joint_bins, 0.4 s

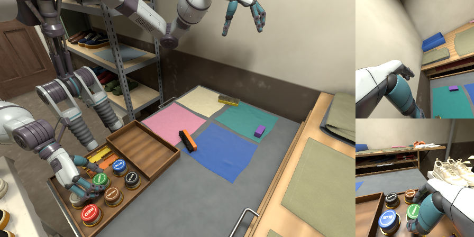R joints -25 17 5 131 5 -42 64, 384 -272 49, 36 43 -82, 77 -64 0, 54, tips 22 21 153, 30 95 155, 6 95 155. L joints 36 44 5 125 32 -96 29, 634 427 420, 17 4 -98, -96 -22 -18, 119, tips 21 14 152, 30 -130 154, 6 -130 154. Torso joints 527. Base. Camera 804 -412 606, -39 66 -64, 87 50 -2

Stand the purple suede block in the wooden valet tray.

127 130 131 139 131 118 129 115 128 128 128 128 128 128 128 128 128 128 128 128 128 128 128 128 255 128 128 128 128 128 128 128 128 128 128 128 128 128
